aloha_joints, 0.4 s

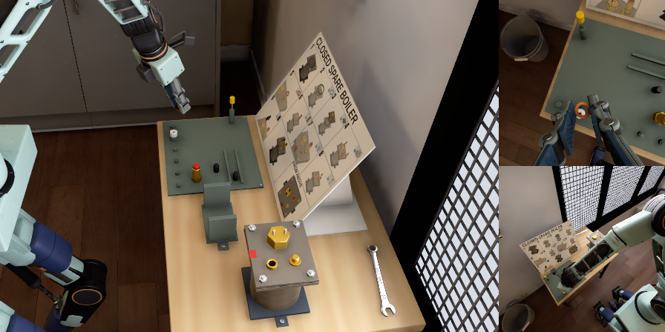R joints 0 35 51 122 -66 29 59, 401 331 914, 25 22 -94, 63 -77 -1, 20. Torso joints 360. Base. Camera 458 -718 1735, 8 71 -70, 100 -7 5
[0.007, 0.609, 0.892, 2.122, -1.144, 0.509, 1.021, 0.15, 0.360, 0.000, 0.000, 0.000]

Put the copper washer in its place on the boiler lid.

[0.322, 0.500, 1.039, 2.141, -0.914, 0.571, 0.811, 0.00, 0.360, 0.000, 0.000, 0.000]
